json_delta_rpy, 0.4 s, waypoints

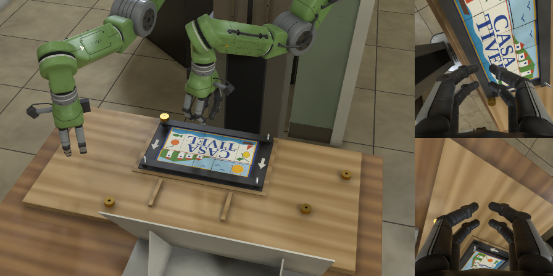R 585 -249 99, 0 0 -100, -81 -59 0, 17, tips 19 -17 147, 18 16 147, -18 16 146, -18 -16 147. L 354 4 94, 0 -1 -100, 96 -28 0, 17, tips 19 16 146, 18 -17 147, -18 -16 147, -18 17 147. Base. Camera 1394 403 1004, -70 -26 -66, -35 94 1

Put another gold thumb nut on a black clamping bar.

{"right": {"position": {"x": 67.3, "y": 108.1, "z": -25.9}, "rotation": {"roll": 0.1, "pitch": 0.1, "yaw": 0.0}, "index": {"index_x": 0.0, "index_y": -0.1, "index_z": 0.0}, "middle": {"middle_x": 0.0, "middle_y": -0.2, "middle_z": 0.5}, "ring": {"ring_x": 0.0, "ring_y": -0.3, "ring_z": 0.1}}, "left": {"position": {"x": 5.2, "y": 150.9, "z": 2.8}, "rotation": {"roll": 0.8, "pitch": -0.1, "yaw": 29.7}, "thumb": {"thumb_x": 0.0, "thumb_y": 0.1, "thumb_z": 0.0}, "index": {"index_x": 0.0, "index_y": -0.1, "index_z": 0.0}, "middle": {"middle_x": 0.0, "middle_y": 0.3, "middle_z": -0.1}, "ring": {"ring_x": 0.0, "ring_y": 0.4, "ring_z": -0.2}}, "base": {"forward": 0.0, "left": 0.1, "turn_left": 0.0}}
